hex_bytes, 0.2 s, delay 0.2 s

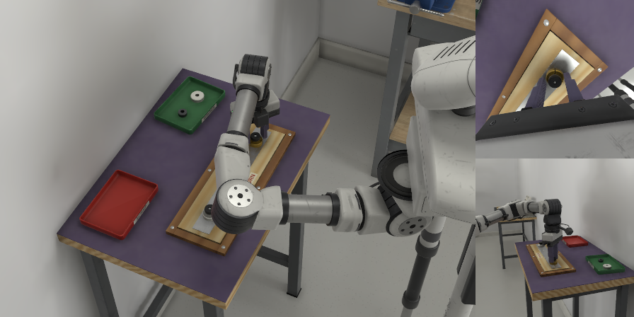R 4 1452 1336, 0 100 0, 91 0 41, 36. Base. Camera 1496, -2 75 66, 100 3 0

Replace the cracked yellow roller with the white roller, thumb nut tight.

800800800800800800E30800800800
